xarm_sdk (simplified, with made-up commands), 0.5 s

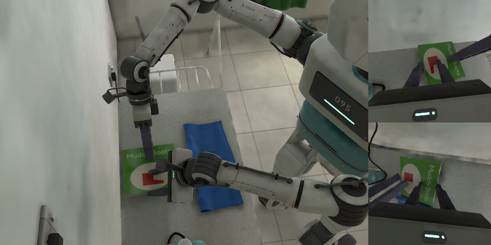R 565 -296 938, 17 34 -93, -42 -82 -38, 47. L 614 -190 943, 30 -54 -79, -55 -77 32, 48. Camera 804 280 1914, -32 -49 -81, -82 58 -3
right.set_servo_cartesian([565.3, -295.6, 938.4, -157.7, 0.2, -26.9])
right.set_gripper_position(313)
left.set_servo_cartesian([614.4, -190.4, 943.2, 157.9, -32.0, -23.7])
left.set_gripper_position(316)

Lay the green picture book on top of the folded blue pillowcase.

right.set_servo_cartesian([562.0, -285.5, 943.6, -156.0, 0.1, -26.6])
right.set_gripper_position(298)
left.set_servo_cartesian([600.5, -197.6, 946.3, 155.9, -32.0, -23.7])
left.set_gripper_position(302)
